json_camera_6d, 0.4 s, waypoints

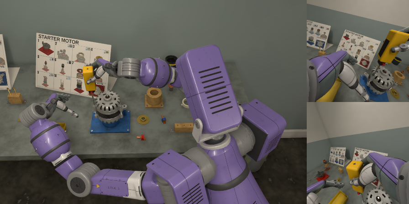R -262 -100 1197, -72 56 41, -29 -78 56, 35, tips 23 27 127, 21 78 127, 3 75 128, -13 72 123. L -347 17 1223, 61 24 76, 49 64 -59, 96, tips 15 12 123, 21 -106 124, 4 -106 125, -13 -107 122. Base. Camera 1151, 2 -68 -73
{"right": {"position": [-0.262, -0.100, 1.197], "rotation": [-0.635, -0.278, -0.721, -0.292, -0.777, 0.557], "gripper": 0.035, "thumb": [0.023, 0.027, 0.127], "index": [0.021, 0.078, 0.127], "middle": [0.003, 0.075, 0.128], "ring": [-0.013, 0.072, 0.123]}, "left": {"position": [-0.347, 0.017, 1.223], "rotation": [0.631, -0.727, -0.272, 0.486, 0.643, -0.592], "gripper": 0.096, "thumb": [0.015, 0.012, 0.123], "index": [0.021, -0.106, 0.124], "middle": [0.004, -0.106, 0.125], "ring": [-0.013, -0.107, 0.122]}, "base": [0.000, 0.000, 0.000]}

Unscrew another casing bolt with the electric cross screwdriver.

{"right": {"position": [-0.263, -0.093, 1.205], "rotation": [-0.639, -0.279, -0.717, -0.292, -0.774, 0.561], "gripper": 0.020, "thumb": [0.019, 0.067, 0.111], "index": [0.021, 0.062, 0.124], "middle": [0.004, 0.062, 0.124], "ring": [-0.012, 0.061, 0.121]}, "left": {"position": [-0.347, 0.016, 1.223], "rotation": [0.631, -0.727, -0.272, 0.486, 0.643, -0.592], "gripper": 0.096, "thumb": [0.015, 0.011, 0.124], "index": [0.021, -0.106, 0.124], "middle": [0.004, -0.106, 0.125], "ring": [-0.013, -0.107, 0.122]}, "base": [0.000, 0.000, 0.000]}
